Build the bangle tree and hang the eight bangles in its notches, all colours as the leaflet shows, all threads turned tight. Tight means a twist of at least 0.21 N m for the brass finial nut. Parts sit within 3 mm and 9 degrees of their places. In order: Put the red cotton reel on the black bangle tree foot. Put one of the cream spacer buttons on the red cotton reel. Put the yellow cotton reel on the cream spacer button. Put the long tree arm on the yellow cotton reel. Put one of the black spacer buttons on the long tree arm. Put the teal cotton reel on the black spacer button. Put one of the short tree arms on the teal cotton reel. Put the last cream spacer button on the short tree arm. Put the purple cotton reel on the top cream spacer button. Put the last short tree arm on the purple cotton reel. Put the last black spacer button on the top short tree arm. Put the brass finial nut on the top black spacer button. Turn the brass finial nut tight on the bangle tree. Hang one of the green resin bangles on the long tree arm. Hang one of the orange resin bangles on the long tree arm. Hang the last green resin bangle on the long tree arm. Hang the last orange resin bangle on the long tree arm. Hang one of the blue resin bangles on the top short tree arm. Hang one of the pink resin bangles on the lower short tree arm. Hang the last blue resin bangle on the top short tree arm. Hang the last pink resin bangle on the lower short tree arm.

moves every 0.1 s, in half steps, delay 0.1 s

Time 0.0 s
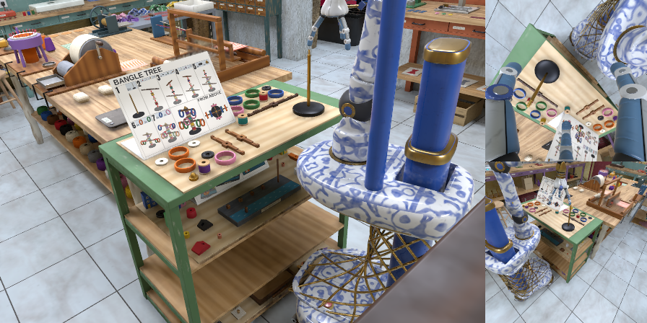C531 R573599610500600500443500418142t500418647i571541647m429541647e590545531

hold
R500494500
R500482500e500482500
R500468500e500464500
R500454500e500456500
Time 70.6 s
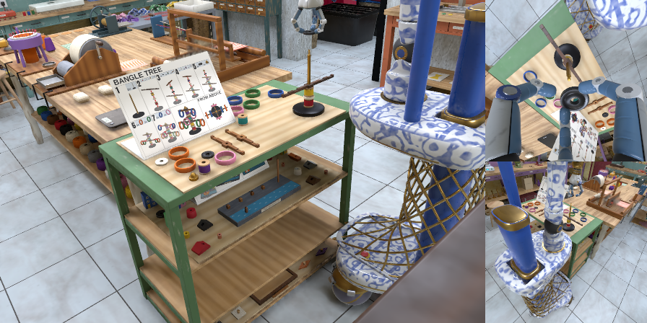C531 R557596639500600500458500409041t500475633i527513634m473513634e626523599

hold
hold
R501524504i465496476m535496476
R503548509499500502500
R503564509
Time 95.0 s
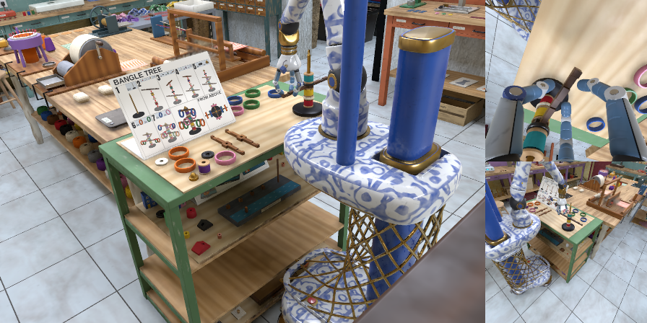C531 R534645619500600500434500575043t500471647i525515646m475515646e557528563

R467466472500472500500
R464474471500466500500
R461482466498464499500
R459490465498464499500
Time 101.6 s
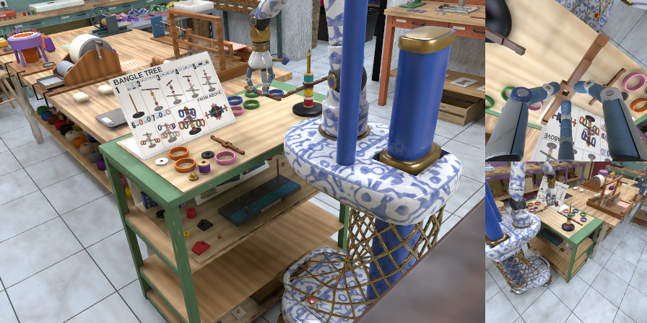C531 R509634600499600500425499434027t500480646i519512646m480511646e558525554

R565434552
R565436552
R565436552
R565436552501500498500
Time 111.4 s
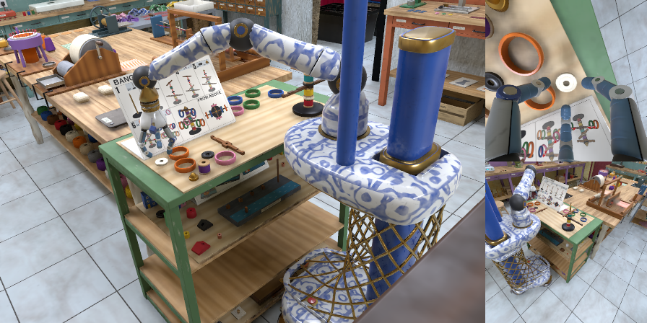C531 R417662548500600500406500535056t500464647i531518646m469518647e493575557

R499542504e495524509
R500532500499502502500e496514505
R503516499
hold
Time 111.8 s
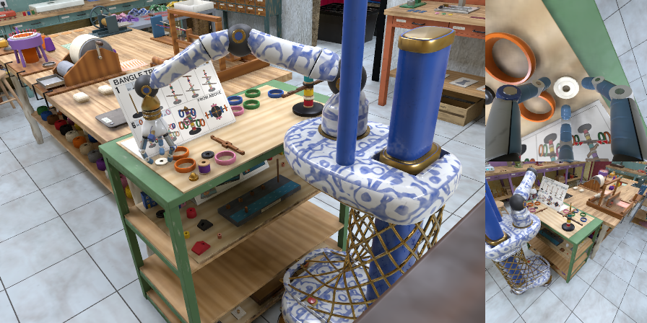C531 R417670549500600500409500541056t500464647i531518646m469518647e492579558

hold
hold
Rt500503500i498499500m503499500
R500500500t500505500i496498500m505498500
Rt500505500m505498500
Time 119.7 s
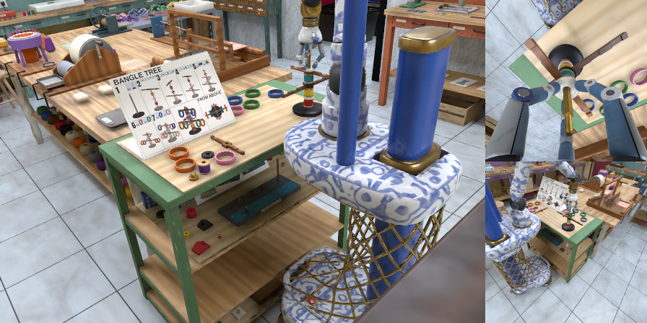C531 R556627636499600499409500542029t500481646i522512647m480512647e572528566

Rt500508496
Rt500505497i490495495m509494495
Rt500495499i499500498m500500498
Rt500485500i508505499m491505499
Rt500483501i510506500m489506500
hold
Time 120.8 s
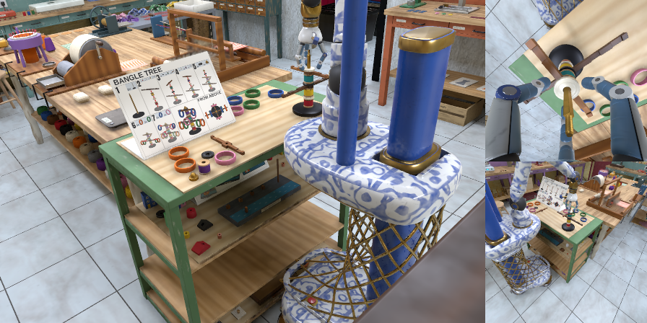C531 R556627636499600499409500542056t500464646i531518646m469518646e572528566

R479468476
R455476451500502500500
R435494429500504500500
R427506418500504500500
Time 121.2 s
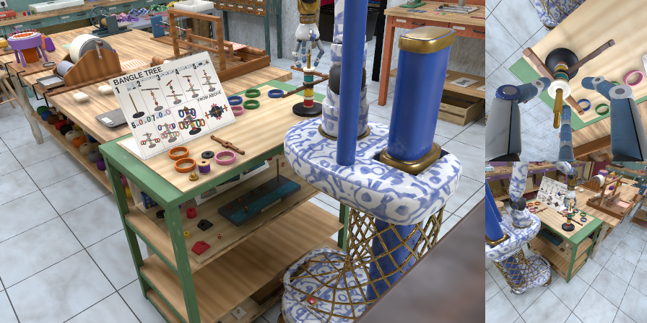C531 R551623631499600499409500542056t500464646i531518646m469518646e570526560

R423510415500504500500
R425512417497504501500
R425512417497504501500
R427514418497504501500
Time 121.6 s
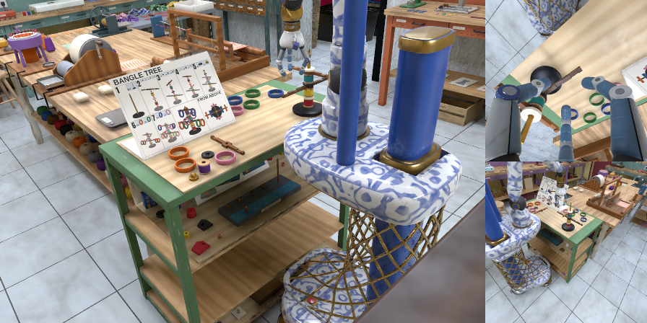C531 R535625613500600500411500545056t500464646i531518646m469518646e565523549

R425516417497504501500
R425516417497504501500
R425516417
R425518417500504500500
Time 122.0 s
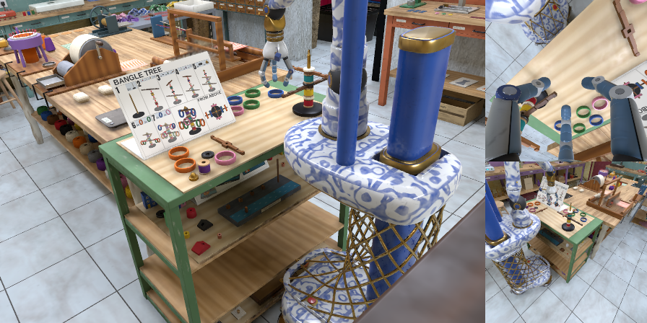C531 R519628595500600500412500548056t500464646i531518646m469518646e563523542

R424520419
R425520417497504501500
R427522418
R425522417497504501500e471510549
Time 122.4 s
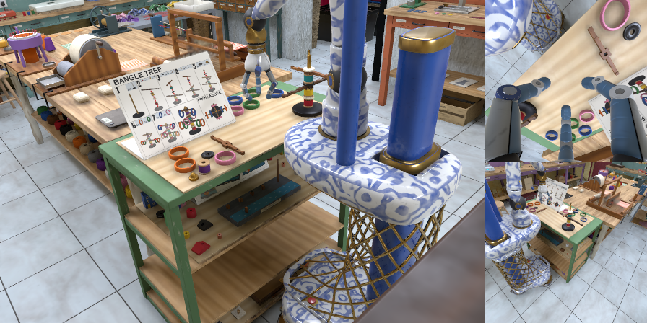C531 R502632578501600500413500550056t500464646i531518646m469518646e560523544

R425524417497504501500e462514557
R424526419497504501500
R425526417
R425528417499504502500
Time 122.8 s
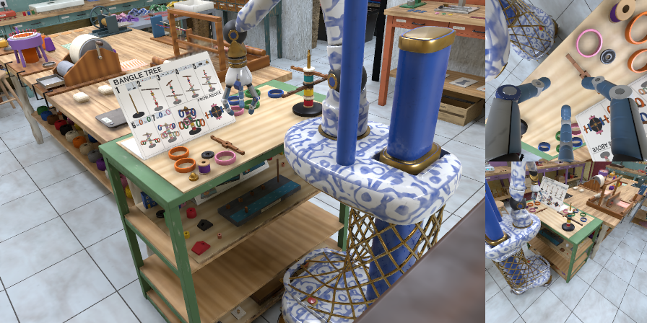C531 R487637561501600500415501552056t500464646i531518646m469518646e551526555

R427530418
R428534420497504501500
R429538423497504501500
R432546426499504502500
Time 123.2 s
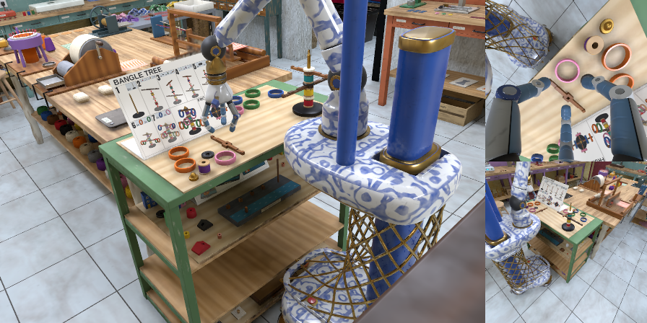C531 R471644543501600500416501554056t500464646i531518646m469518646e534533559

R439552433499504502500e419550489
R457554454e437544493
R478548478499502502500e460530495
R494528494
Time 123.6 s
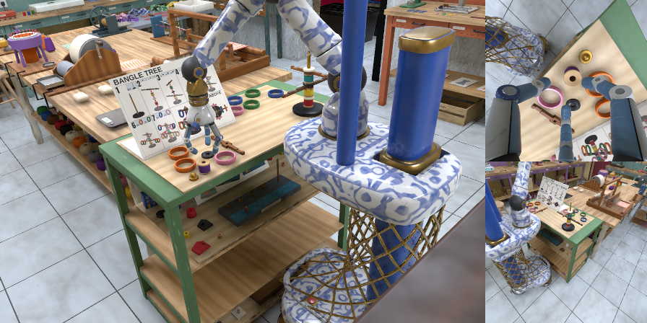C531 R458655529502600500417501556056t500464646i531518646m469518646e517543557

R498510499
hold
hold
R494502504499486502500
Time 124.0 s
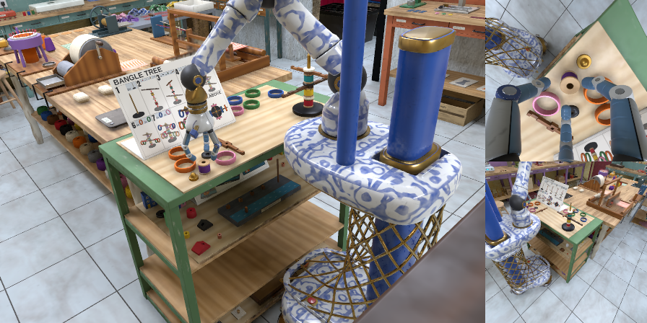C531 R457658529501600500418501557056t500464646i531518646m469518646e514545557

R489508507501472503500
R491530508501476503500
R495548502499484502500
R497546501
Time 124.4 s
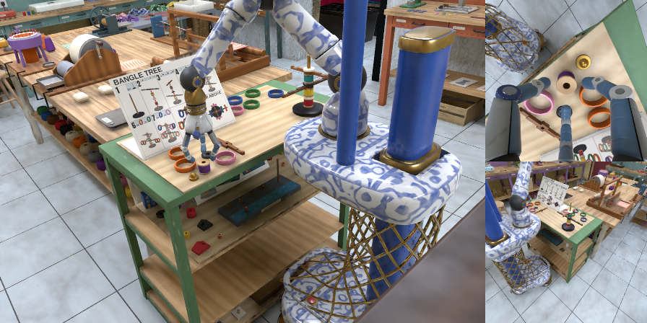C531 R456661530500600500411500545056t500464646i531518646m469518646e512547558

R499530502500498500500
R502514501
hold
hold
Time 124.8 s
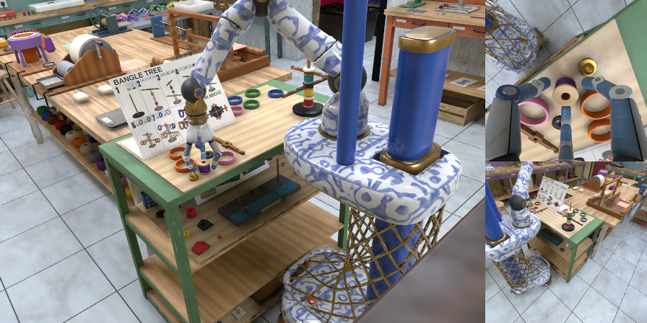C531 R455668530500600500409500542056t500464646i531518646m469518646e509551558

R500500500
Rt500502500i498499500m502499500
Rt500505500i496498500m504498500
hold
Rt500505500i496498500m504498500
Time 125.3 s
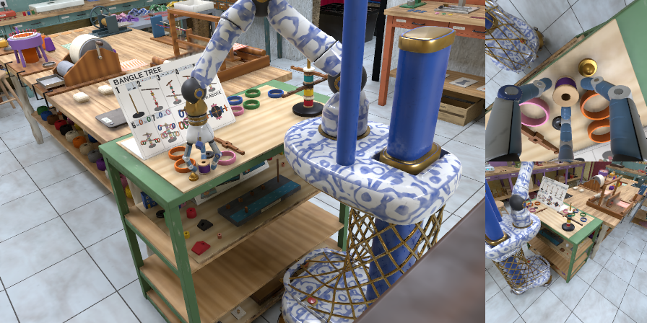C531 R455669530500600500409500542051t500467646i529517646m471517646e509551558

Rt500504500i496498500m504498500
Rt500504500i496498500
Rt500504500i496497500m503498500
Rt500504500i496497500m503498500
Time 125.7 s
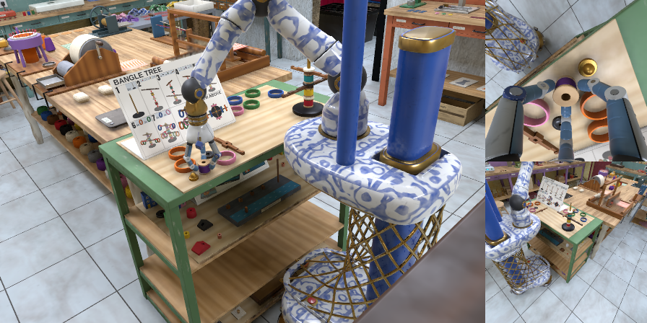C531 R455669530500600500409500542041t500472646i525515646m475515646e509551558

Rt500504500i496497500m503498500
Rt500502500i496498500m503498500
Ri498499500m501499500
Rt500504498i494496497m505497498
Rt500508497i490494495m509495496
Rt500509497i489493495m511494496
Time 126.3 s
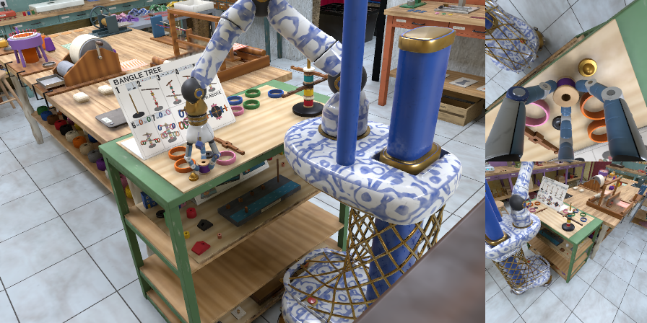C531 R455669530500600500409500542035t500475647i522513647m477513647e509551558

Rm510494496
hold
Rt500507498i492495497m508495497
Rt500506498i494496498m506496498
hold
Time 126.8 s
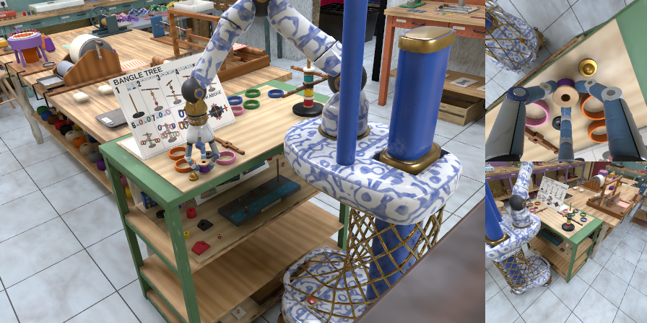C531 R455669530500600500409500542033t500476647i521512646m478513646e509551558

R500494500
R503474503i493495497
R509450510
R526434528
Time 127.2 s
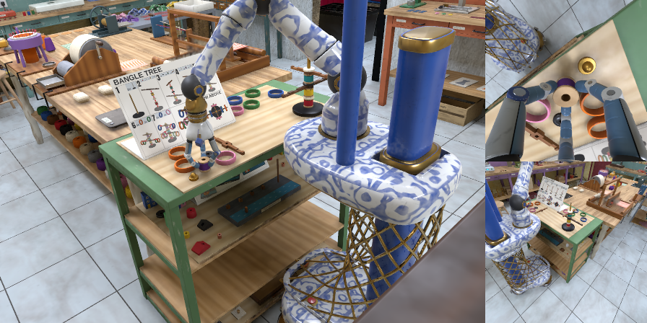C531 R456665530500600500409500542034t500475647i521513646m478513646e510550558

R543430546
R554432559500500500500t500507497i492494496m508495496e581450523
R556436564t500508497i491493496m509494496
R560442565i490493496
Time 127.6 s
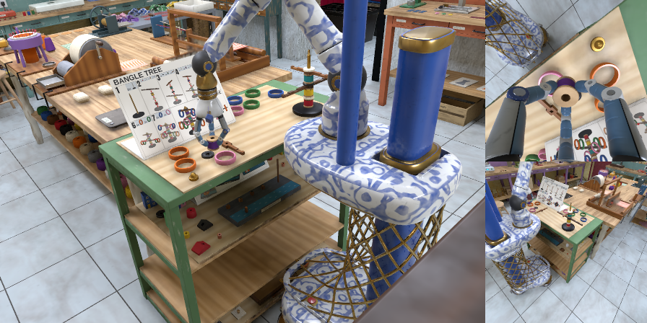C531 R465650540499600500409499542033t500475646i521512646m478513646e525539561

R562444566
R563446568501500498500
R563446570
R563448570
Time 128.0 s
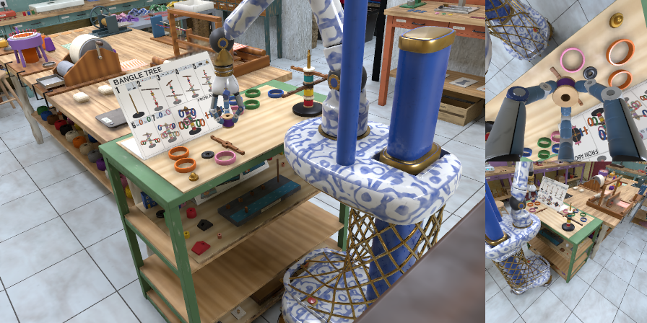C531 R479638555499600500409499542033t500475647i521512646m478512646e544530560

R565450571
R565450571501500498500
R567450571
R565452571
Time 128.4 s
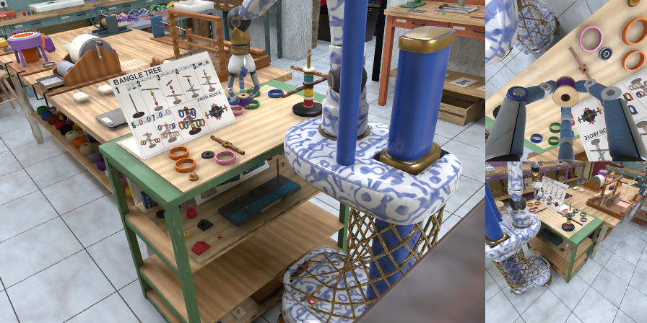C531 R493627569498600500409499542033t500475647i521512646m478512646e558524547

R565454571
R566454573
R567452571
R567454571503500499500
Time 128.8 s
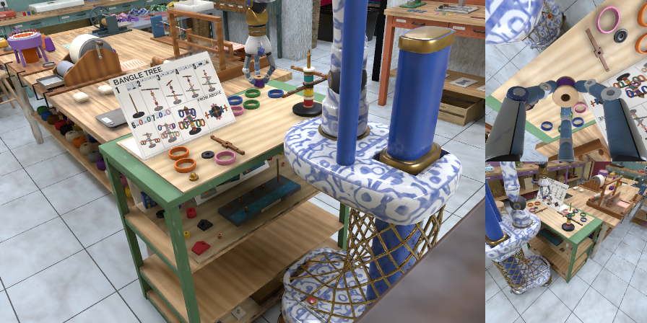C531 R507617584499600499409499542033t500475647i521512646m478512646e562522534

R566454573
R568454574
R568456574
R568458574
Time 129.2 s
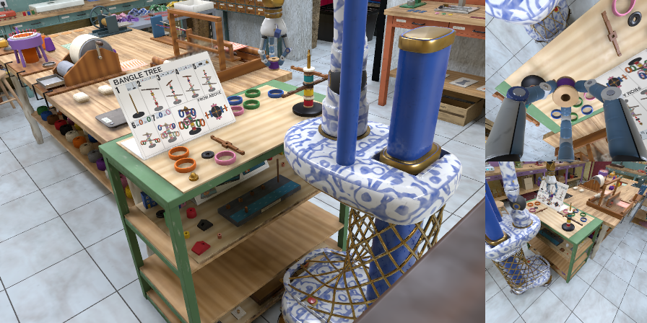C531 R521607599498600500409499542033t500475647i521512646m478512646e563522533

R568458574
R568458574
R568458574
R568462572
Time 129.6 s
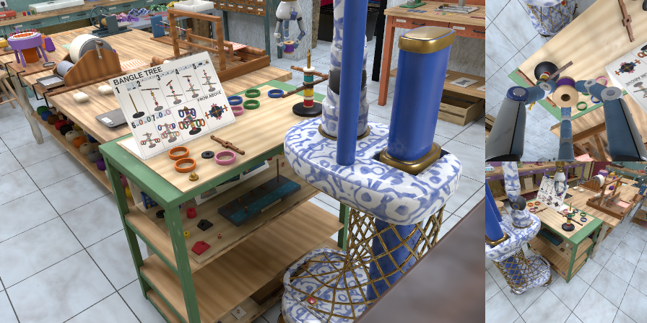C531 R536598615499600500409499542033t500475647i521512646m478512646e565522539

R570462575
R568464574
R563472568
R546492550t500509496i491493495
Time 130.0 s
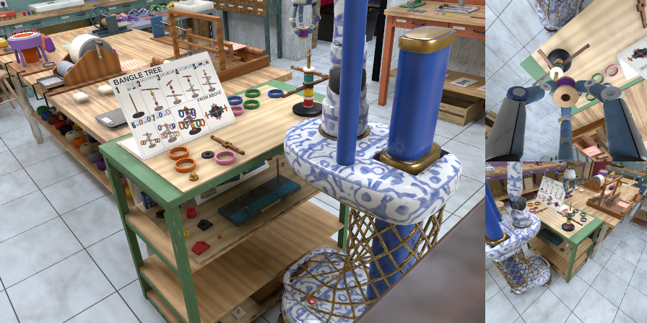C531 R550590630499600499409499542033t500475647i521512646m478512646e568523550

R528508531
R513510513t500508497i493494496m506495497
R503504503t500506498i495495498m505496498
hold
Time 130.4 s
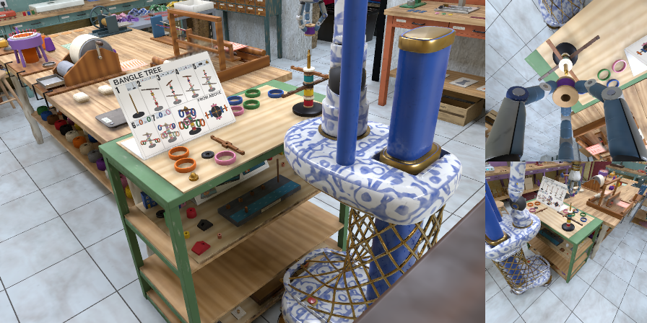C531 R556591636499600499409499542033t500475646i521512646m478512646e570525556

hold
hold
R498522499
R497546501499500497500
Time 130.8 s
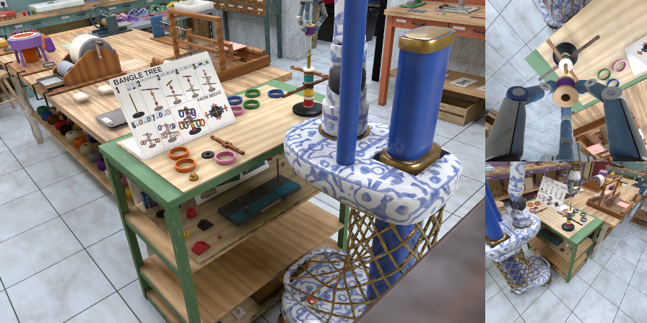C531 R556591636499600500409499542034t500475646i522512646m478513646e570525556

R497558501497500497500
R497556501t500507497i493494497m506495497e509504516
R498546499t500508497i492493496m507494497
R501534498t500509497i491493496m508493497
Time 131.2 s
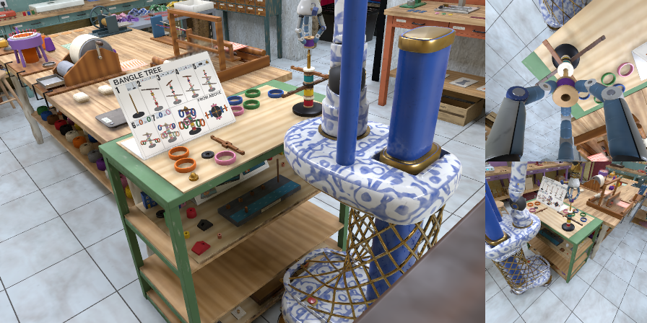C531 R555603636501600498409501542034t500475646i522512646m478512646e570525559

R500528500
R500530500t500507498i494495498m504496498
R500536500
R501542498
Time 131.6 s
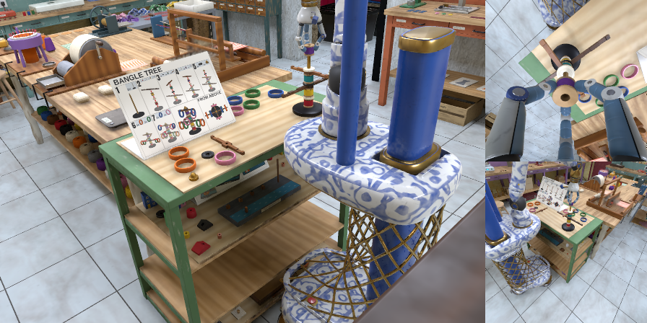C531 R555610636501600498409501542034t500475647i521512646m478512646e571526561

R500548500i494495497m505495498
R500550500t500508496i493494496m507495497
R500538500t500509496i492493496m508494497
R500524500500500500500t500510496i491493496
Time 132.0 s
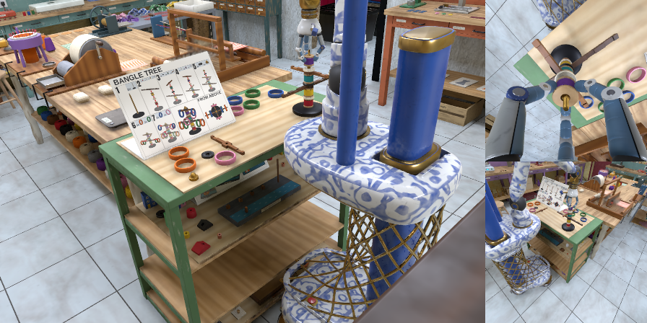C531 R555621636501600498409501542033t500475646i521512646m478512646e572527564

R500510500
Rt500508497i493494497m506495497
Rt500506498i495495498m505496498
Rt500507498
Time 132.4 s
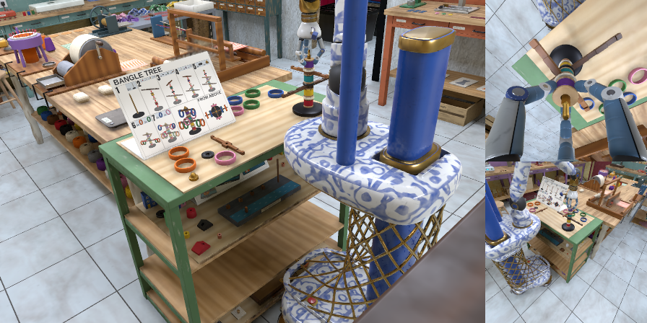C531 R555623636501600498409501542033t500475646i521512646m478512646e572527565

R500500500t500505498i496496498m504497498
Rt500502499i498499499m501499499
Rt500499500i500501500m499500500
Rt500499500i501501500m499500500
Rt500498500i502501500m498501500
Rt500498500i502501500m498501500
Rt500495500i506503500m495503500
Rt500492500i508504500m494504500
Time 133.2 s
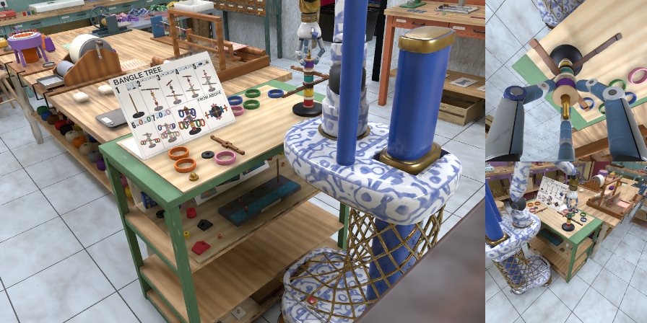C531 R555623636501600498409501542039t500472646i523513646m476513646e572527565

Rm494504500
hold
hold
hold
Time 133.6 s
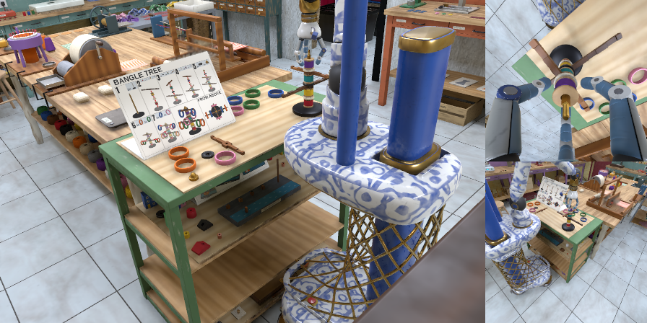C531 R555623636501600498409501542055t500464646i531517646m469518646e572527565

Ri500501500
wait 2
R495474496500496500500t500501500i499499500m501500500
R487450489500490500500t500505499i494496499m505497499
R460454467500482500500t500502500i499499500m501500500
R431470447499476502500t500503499i496498499m503498499
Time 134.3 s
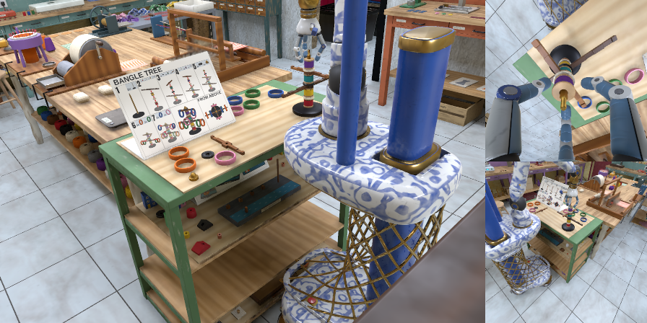C531 R554617635501600498408501539053t500466646i529517646m470517646e571526562

R416488436499472502500t500499501i502501501m499500501
R413500432500472500500
R413510432500472500500m499501501
R415516433499472502500
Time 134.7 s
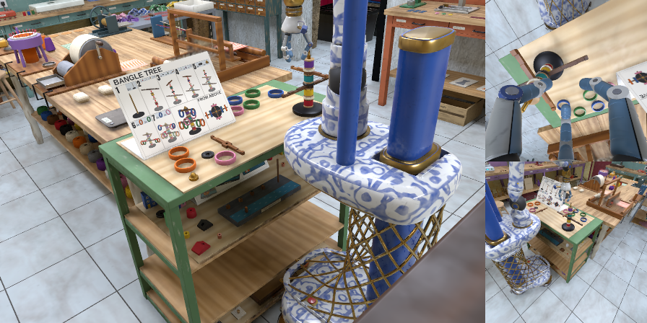C531 R538614622501600499402501520051t500467647i529516647m471517646e566524553

R415520433499470502500
R417524434497472501500
R418528436499472502500
R420532437499472502500
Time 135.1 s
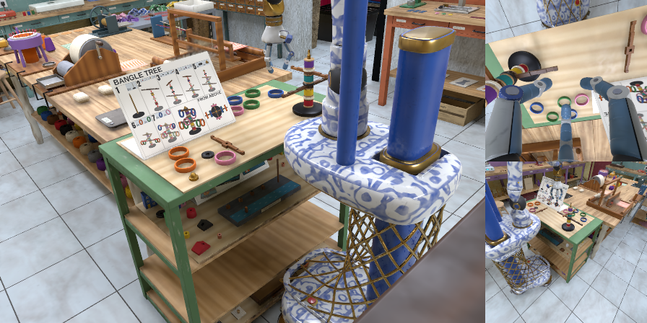C531 R519618608501600499400501499052t500466647i529517647m470517647e563523549

R421536435499472502500
R418538436499472502500
R421542439499472502500e476514547
R423548440499472502500
